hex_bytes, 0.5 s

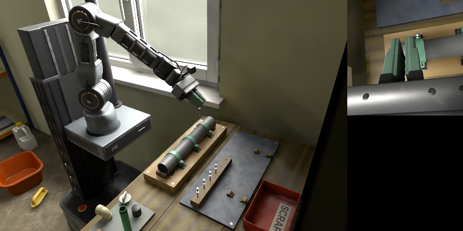R 67 467 865, 67 58 -47, -57 0 -82, 6. Base. Camera 612, -4 51 86, 100 7 0

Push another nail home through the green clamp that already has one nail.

6CA8EF880800800800FFF800800800
